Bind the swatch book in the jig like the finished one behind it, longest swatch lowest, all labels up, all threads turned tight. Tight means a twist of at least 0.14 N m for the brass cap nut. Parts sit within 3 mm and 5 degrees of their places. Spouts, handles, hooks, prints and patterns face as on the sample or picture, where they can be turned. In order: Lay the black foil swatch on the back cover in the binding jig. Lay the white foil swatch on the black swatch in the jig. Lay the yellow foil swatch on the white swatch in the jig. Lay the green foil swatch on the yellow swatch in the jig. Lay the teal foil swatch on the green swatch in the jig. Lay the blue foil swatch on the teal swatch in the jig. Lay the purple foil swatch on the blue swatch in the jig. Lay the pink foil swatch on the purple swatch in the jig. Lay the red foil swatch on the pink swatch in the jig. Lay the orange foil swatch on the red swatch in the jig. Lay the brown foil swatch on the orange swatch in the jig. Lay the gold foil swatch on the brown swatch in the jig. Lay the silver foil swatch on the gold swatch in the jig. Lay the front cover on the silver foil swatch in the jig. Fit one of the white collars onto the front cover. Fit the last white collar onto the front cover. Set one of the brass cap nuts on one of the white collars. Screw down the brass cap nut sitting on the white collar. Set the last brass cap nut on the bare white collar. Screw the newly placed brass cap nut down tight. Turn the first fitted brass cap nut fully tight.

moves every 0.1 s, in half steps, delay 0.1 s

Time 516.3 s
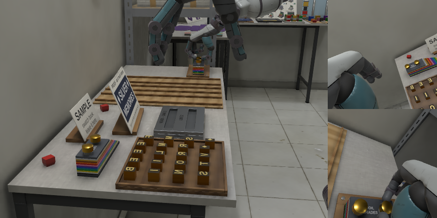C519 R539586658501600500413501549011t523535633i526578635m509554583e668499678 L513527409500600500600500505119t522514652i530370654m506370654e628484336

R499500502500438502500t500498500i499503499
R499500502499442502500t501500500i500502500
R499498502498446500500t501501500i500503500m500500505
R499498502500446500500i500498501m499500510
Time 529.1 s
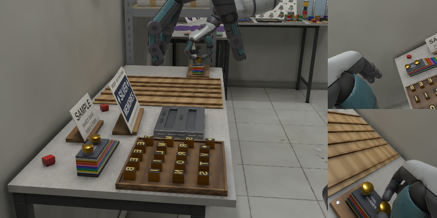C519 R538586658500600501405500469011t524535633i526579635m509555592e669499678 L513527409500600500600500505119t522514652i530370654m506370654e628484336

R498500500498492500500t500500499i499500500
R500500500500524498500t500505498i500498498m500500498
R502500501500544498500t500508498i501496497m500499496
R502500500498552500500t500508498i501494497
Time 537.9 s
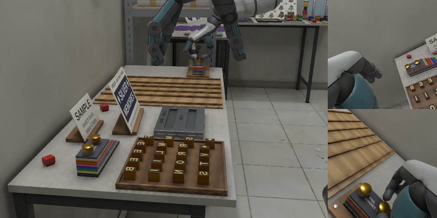C519 R537586658500600500402500483015t524533633i526582635m509554591e671499678 L513527409500600500600500505119t522514652i530370654m506370654e628484336

R500500500500478500500m500500501
R498500500500454500500i500496500
R496500501500444500500i500495500
R498502500500464500500
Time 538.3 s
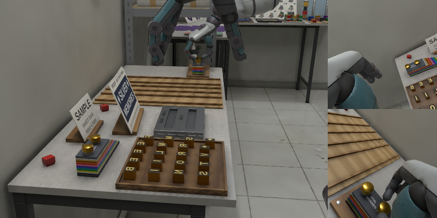C519 R537586658500600500406500467014t524533633i526582635m509554592e669499678 L513527409500600500600500505119t522514652i530370654m506370654e628484336

R500500500500500500500i500495500
R502500500500530498500i500495500
R504498499498546500500i500498500
R504500499498552500500t500503499i500498498
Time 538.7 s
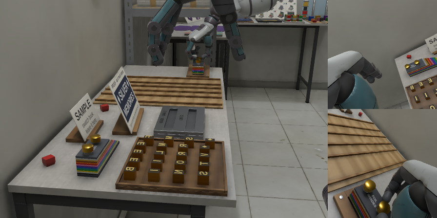C519 R537586658500600500408500462011t524534633i526576636m509554592e668500678 L513527409500600500600500505119t522514652i530370654m506370654e628484336

R504500499500554500500t501507498i501496497m500500496
R502500500500556500500t501509497i501493496
R502500500500556500500t501507498m500500496
R502500500500556500500t501508498i501492497m500500496
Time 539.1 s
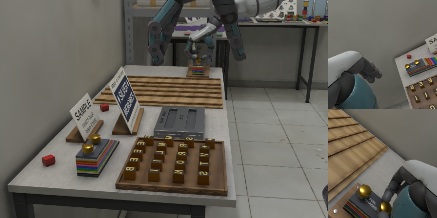C519 R538586658500600500400500500009t524536633i527576635m509554589e671498678 L513527409500600500600500505119t522514652i530370654m506370654e628484336

R502500500500558500500m500500496
R502500500500566500500m500500496
R502500500500574500500m500500496e464510503
R503502497500584498500
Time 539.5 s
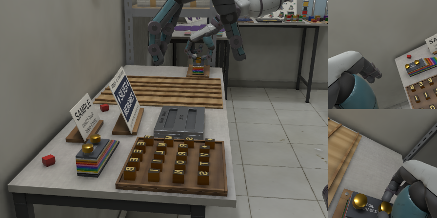C519 R538586658500600499410500543008t524536633i526576635m509554585e669500678 L513527409500600500600500505119t522514652i530370654m506370654e628484336

R503500497500594498500m500500497
R501500498t501503499i501497499m500500501
R500502500501502498500t500499500i500501500m500500502
R500500500501452498500
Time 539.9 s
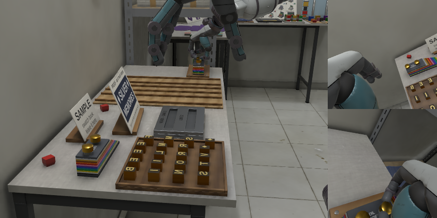C519 R538586658499600499443500582008t524537633i526576635m509554581e659503678 L513528409500600500600500505119t522514652i530370654m506370654e628484336

R500500502502420500500t500499500
R501498504502416501500t500499500i500501500
R499500502500426502500t500497500i500502500
R496500501499432502500t500498500m500500501
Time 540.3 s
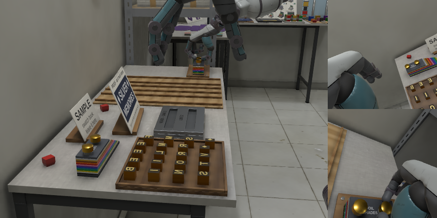C519 R538586658501600501413500549011t524535633i526578636m509554583e668500678 L513527409500600500600500505119t522514652i530370654m506370654e628484336

R496500501499438502500t500497500i499503500
R498498500499442502500
R498498500500444500500
R499500502500446500500t501503500i501496500m499500509
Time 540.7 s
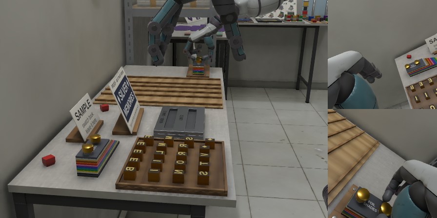C519 R538586658500600500400500505016t524531633i526581636m509554584e671498678 L513527409500600500600500505119t522514652i530370654m506370654e628484336

R498500500498446500500t501505500i501494500
R496500501498444500500
R496500501500446500500t500499500i501494500
R498500500500472500500t500501499i500498499
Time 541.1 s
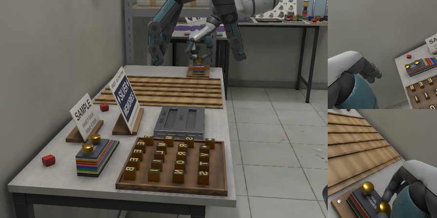C519 R538586658500600500406500465011t525534634i527576636m508554593e669499678 L513527409500600500600500505119t522514652i530370654m506370654e628484336

R498500500498506500500t500505498i501496497m501500497
R502500500498534500500t500509497i501494496m501499496
R502498500498548500500t500508497
R502498500500554500500t501509497i501492497m500500496
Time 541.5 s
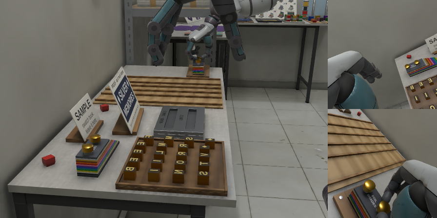C519 R537586658500600500407500464009t524535633i527575635m509554590e669499678 L513527409500600500600500505119t522514652i530370654m506370654e628484336

R501498498500554500500m500500496
R501498498500554500500m500500496
R501498498498556500500t502508497m500500496
R501500498500556500500
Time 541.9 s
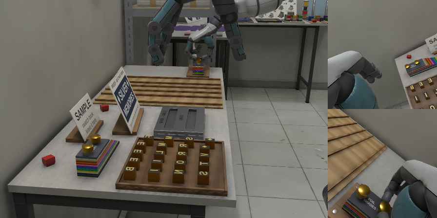C519 R538586659500600500400500502008t523536633i527575635m509554586e672498678 L513527409500600500600500505119t522514652i530370654m506370654e628484336

R501500496500562500500m500500496
R501500496500570500500
R501500496500576498500m500501497e459514502
R501500496501584498500
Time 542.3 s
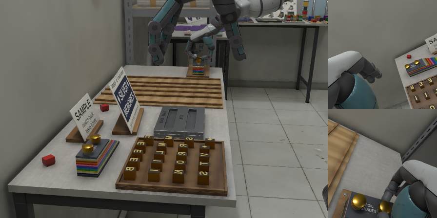C519 R538586659500600499411500546008t523536633i527575636m509554581e669500678 L513527409500600500600500505119t522514652i530370654m506370654e628484336

R501498494501586498500t501506498i501493497
R501500496501556498500t500502499i500498499m500499500
Rt500499500i501500500m500499501
Ri500500499
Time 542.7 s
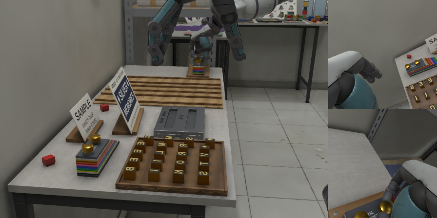C519 R539586658499600499447501585009t523536633i526576636m509555580e659504678 L513527409500600500600500505119t522514652i530370654m506370654e628484336

Rt500499500i500500499
Rt501498500
Rt501497500i500502500
Rt500495500i499507500m500500504
